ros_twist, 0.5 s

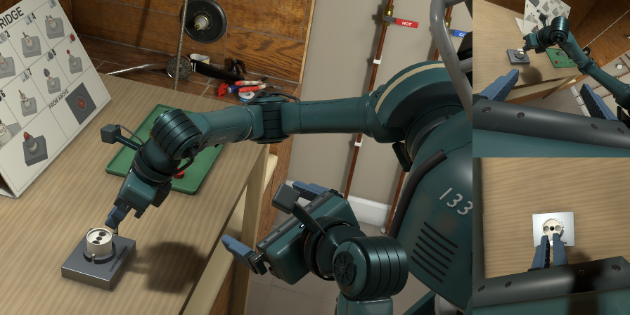R 547 -209 113, 46 -11 -88, -23 -97 0, 8. L 340 11 303, 36 -85 -39, -79 -50 35, 110. Base. Camera 495 687 870, -13 -81 -57, -99 9 9

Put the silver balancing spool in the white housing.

right_twist: {linear: {x: 0.043, y: -0.012, z: -0.007}, angular: {x: 0.00, y: 0.00, z: 0.00}}
right_gripper: {position: 0.005}
left_twist: {linear: {x: 0.000, y: 0.000, z: 0.000}, angular: {x: 0.00, y: 0.00, z: 0.00}}
left_gripper: {position: 0.110}
cmd_vel: {linear: {x: 0.000, y: 0.000}, angular: {z: 0.000}}
